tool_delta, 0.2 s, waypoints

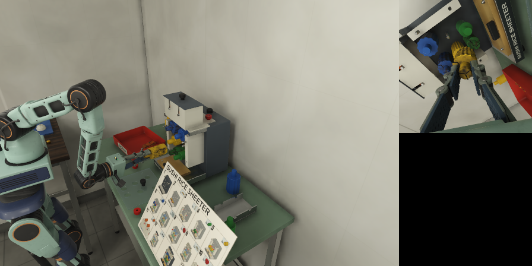R -252 667 1009, 70 10 71, -28 95 14, 23. Base. Camera 841, 0 48 88, 100 0 0

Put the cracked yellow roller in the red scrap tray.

R482507498487488493478 B500500500
